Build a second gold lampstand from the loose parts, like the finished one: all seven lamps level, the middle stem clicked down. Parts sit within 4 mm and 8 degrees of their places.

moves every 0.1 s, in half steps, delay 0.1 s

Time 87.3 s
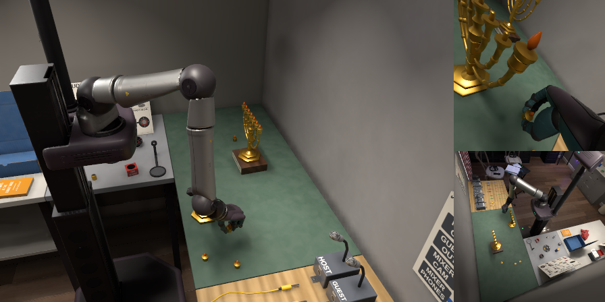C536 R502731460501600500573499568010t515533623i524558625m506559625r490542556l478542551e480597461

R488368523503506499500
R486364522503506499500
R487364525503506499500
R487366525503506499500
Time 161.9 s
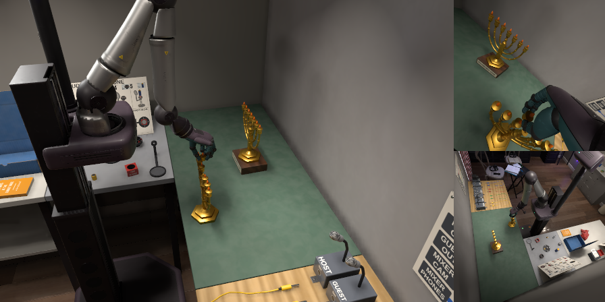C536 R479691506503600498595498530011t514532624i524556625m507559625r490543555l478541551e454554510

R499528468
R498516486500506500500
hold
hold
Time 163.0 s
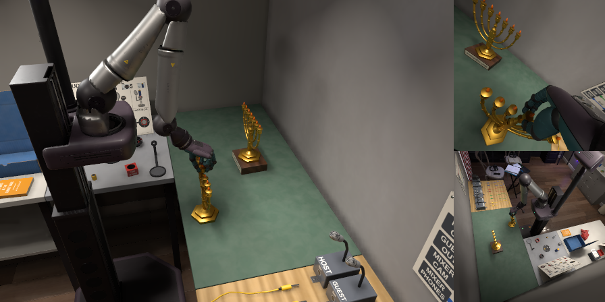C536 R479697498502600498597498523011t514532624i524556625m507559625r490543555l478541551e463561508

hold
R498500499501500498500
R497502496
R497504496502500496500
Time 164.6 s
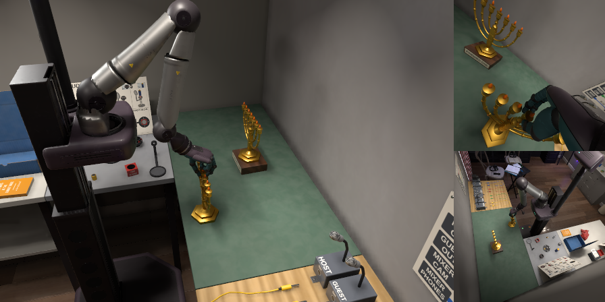C536 R479702498504600498597496523011t515532624i524557625m507559625r490543555l478541551e468568510

Rt501505499i499498499m500497499
Rt500499500i500499500m500499500
Rt500498500i500502500m500502500
Rt500496500i500504500m500504500
Rt500490500i500514500m500512500r500499502l500499501
Ri500516500m500513500r500498506l501497503
R499500497t500494500i499511500m500509500r500499504l501498505
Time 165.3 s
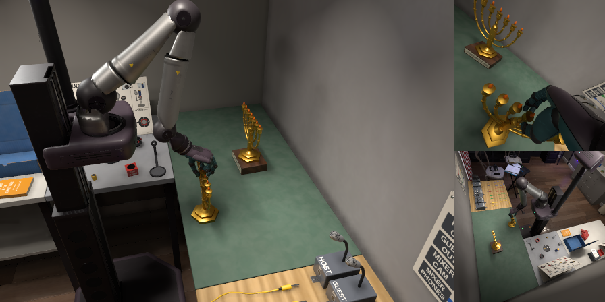C536 R479702499504600498597496523027t514525624i525565625m507567625r490542557l478541551e469568510

Rm500503500r500497504
Rr500499505l500500502
Rl500501503
R498496499
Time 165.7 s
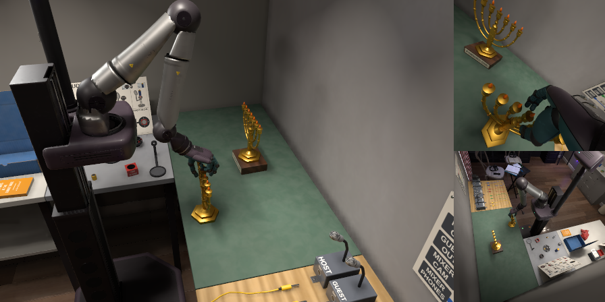C536 R479702498504600498597496523037t514521624i524573625m507573625r490539563l479539556e469568510

R498490499r500500502l500500503
R498478499r500500501
R498468499
R497456501
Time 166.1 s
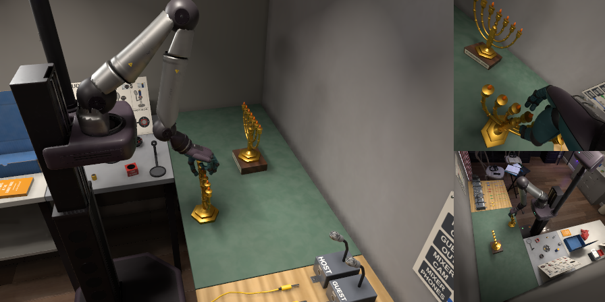C536 R479700499504600498597496523037t514521624i524573625m507573625r490540566l478539559e467567510

R495448504
R494444515
R490444529
R485446546t501487501i500513500m499513500
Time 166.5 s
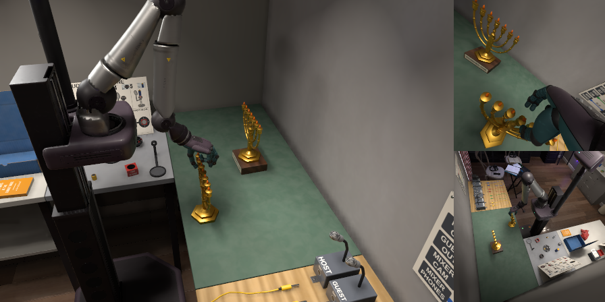C536 R479692500504600498597496523037t514521624i524573625m507573625r490540566l478539559e458557508

R483450563t501485501i500515500m499515500
R482454570i500513500
R483460568
R482468556
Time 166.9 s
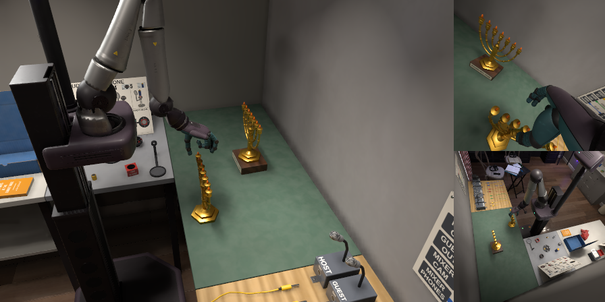C536 R476683510504600498597496523065t515507625i524587626m506587625r490540566l478539559e443547512

R485476542
R490484529
hold
hold
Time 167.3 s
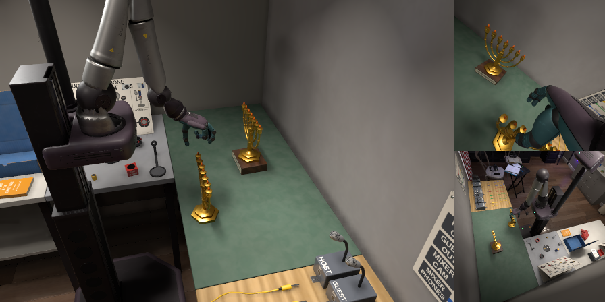C536 R474680518504600498597496523067t515506625i524588626m506588625r490540566l478539559e433543514

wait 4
R500500496
hold
hold
hold
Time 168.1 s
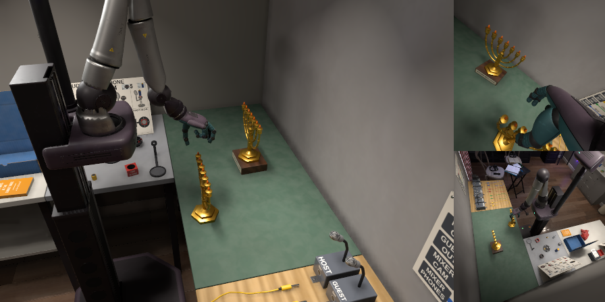C536 R474679518504600498597496523067t515506625i524588626m506588625r490540566l478539559e432542514

hold
hold
hold
hold
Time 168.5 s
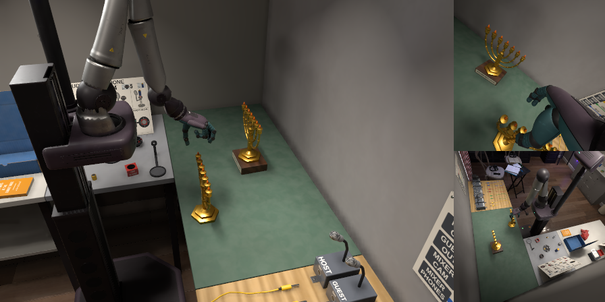C536 R474680518504600498597496523067t515506625i524588626m506588625r490540566l478539559e432542514

hold
hold
hold
hold
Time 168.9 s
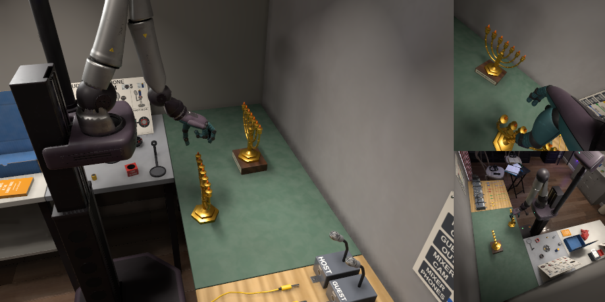C536 R474680518504600498597496523067t515506625i524588626m506588625r490540566l478539559e432542514

done
